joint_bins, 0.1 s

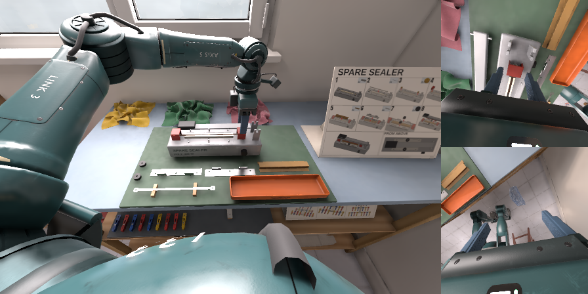R joints 143 70 -107 109 -61 115 -137, 337 -341 305, 0 1 -100, 0 -100 -1, 110. L joints 107 20 -107 77 -73 83 -16, 531 86 120, 1 0 -100, -94 -33 -1, 46. Torso joints 246. Base. Head 18 45. Camera 107 25 437, 67 22 -71, 31 -95 0

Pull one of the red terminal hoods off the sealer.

128 128 128 128 128 128 128 255 127 128 128 128 127 127 128 107 128 128 128 128 128 128
